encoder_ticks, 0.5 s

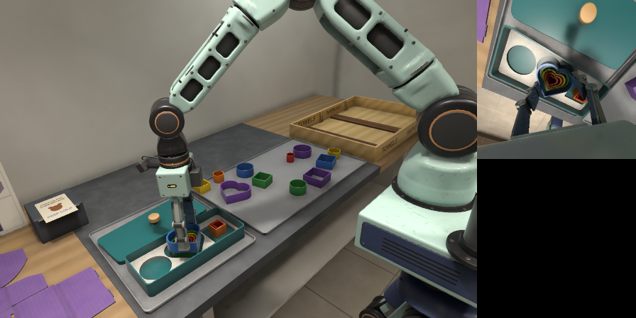R joints -22 43 25 97 -24 45 14, 423 334 59, -1 -1 -100, 70 -72 0, 73. Torso joints 400. Base. Camera -110 632 535, 67 -60 -44, -68 -73 -6
1795,2539,2330,3157,1778,2565,2209,73,400,0,0,2048

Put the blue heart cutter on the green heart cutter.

1786,2561,2318,3159,1768,2540,2218,64,400,0,0,2048
